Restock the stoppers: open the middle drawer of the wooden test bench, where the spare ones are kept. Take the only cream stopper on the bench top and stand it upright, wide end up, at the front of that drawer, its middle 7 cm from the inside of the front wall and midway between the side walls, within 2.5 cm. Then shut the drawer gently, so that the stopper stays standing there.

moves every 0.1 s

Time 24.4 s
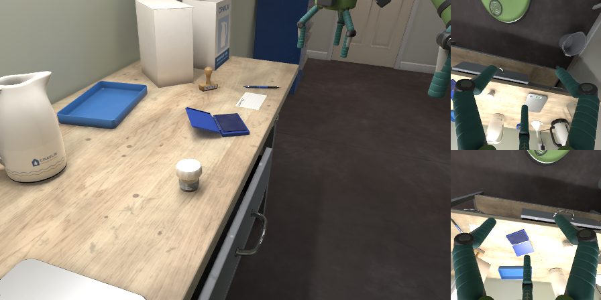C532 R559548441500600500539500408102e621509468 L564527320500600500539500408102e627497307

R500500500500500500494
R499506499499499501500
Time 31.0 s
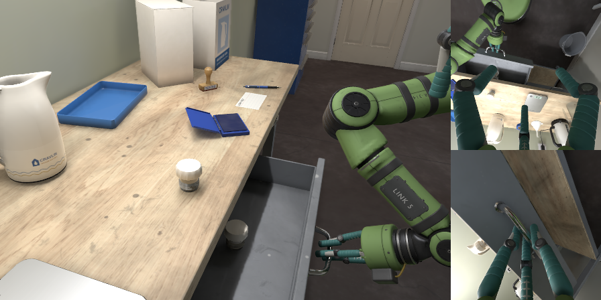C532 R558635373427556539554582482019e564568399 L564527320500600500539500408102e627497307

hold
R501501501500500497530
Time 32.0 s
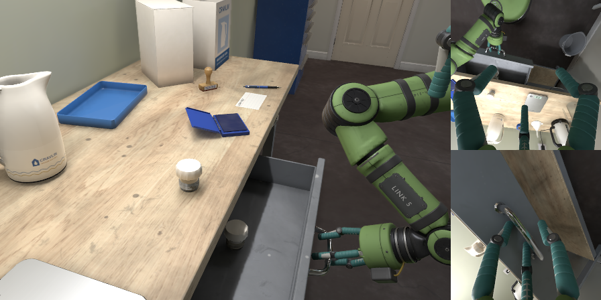C532 R558635373429558539556581482050e563566399 L564527320500600500539500408102e627497307

R505493497499500497500e499491497
R510485494498500493503e497478496
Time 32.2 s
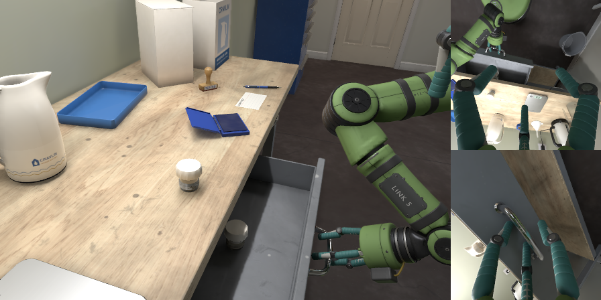C532 R558635373429558539556581481050e563566399 L564527320500600500539500408102e627497307

R513473493496500487500e495458501
R511463495494500482506e496446515
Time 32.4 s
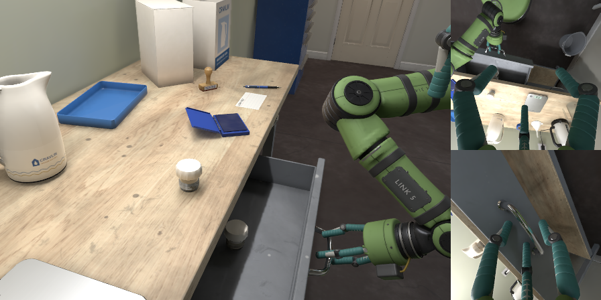C532 R560632372432563538561577480053e563561399 L564527320500600500539500408102e627497307

R503454499493501479500 Le500500500
R494448504491501477507
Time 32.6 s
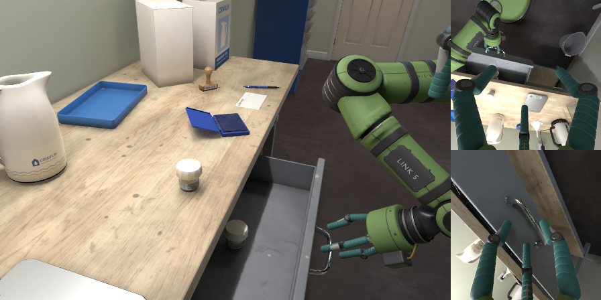C532 R561625372440571536568569478057e562551402 L564527320500600500539500408102e627496307

R482446508489501478500
R472446511487502480508
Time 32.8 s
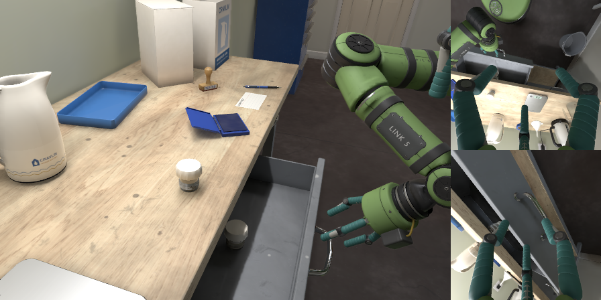C532 R560616372450580533577559474064e562544413 L564527320500600500540500408102e627497307

R461450513484504483500
R452454515483506487509
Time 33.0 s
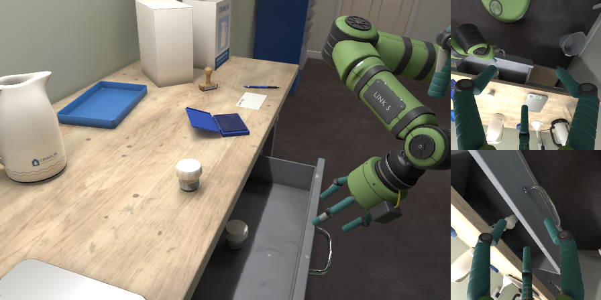C532 R554608374459587527582548468072e565539425 L564527320500600500539500408102e627497307

R445459516481507491500
R440463517481508493508
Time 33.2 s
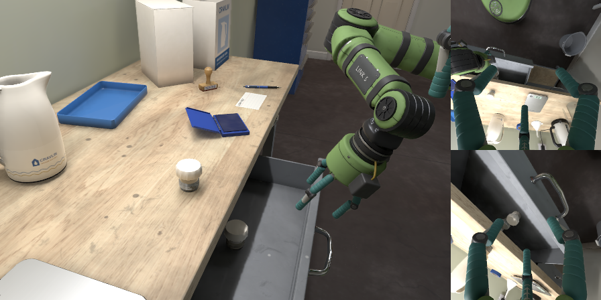C532 R546601377466592519583539461081e568537434 L564527320500600500539500408102e627497307

R438466517481508495500e516498533
R437467518481508495508e512499523
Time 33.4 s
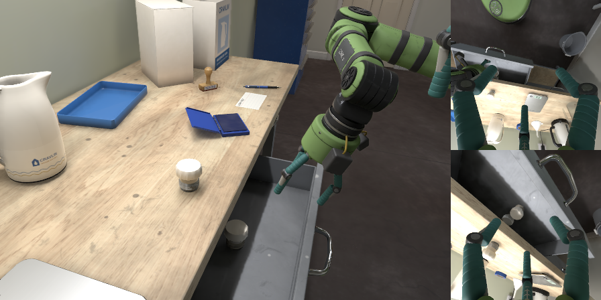C532 R536596379470595511582531453089e571537440 L564527320500600500539500408102e627497307

R437469518482508496500e508498514
R436471518483508496504
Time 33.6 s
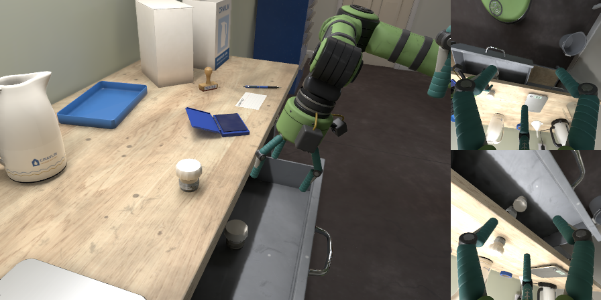C532 R526590382473596502581524447097e572537443 L564527320500600500539500408102e627497307

R435477519486507497500
R433481520488505498500
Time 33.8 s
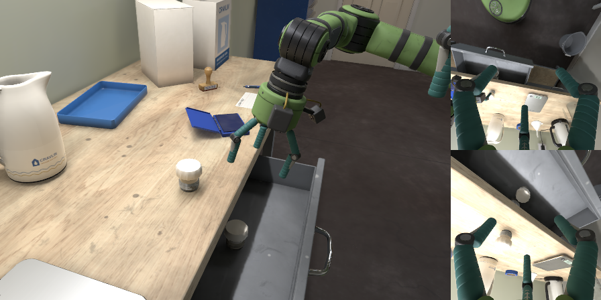C532 R516586385476597495579517441101e572537443 L564527320500600500539500408102e627497307

R434489521492503499500
R437493520495502499500
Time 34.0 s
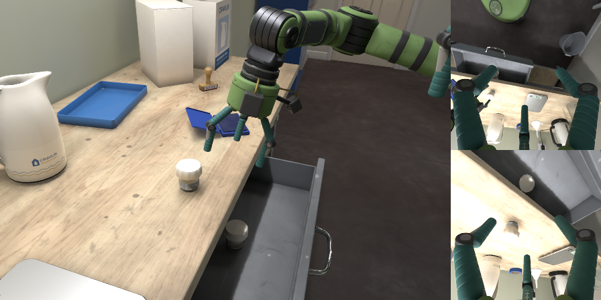C532 R505584388477597490578512439101e570537440 L564527320500600500539500408102e627497307

R447498517
R460500513
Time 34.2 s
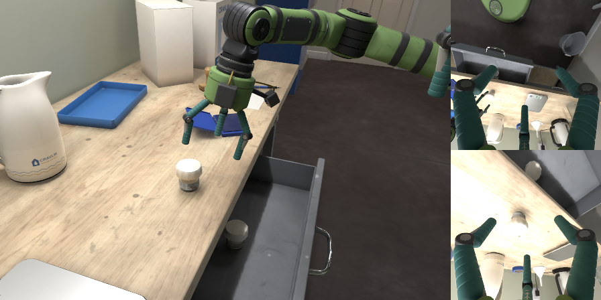C532 R496583391478597488578510438101e568538434 L564527320500600500539500408102e627497307

R476502508
hold
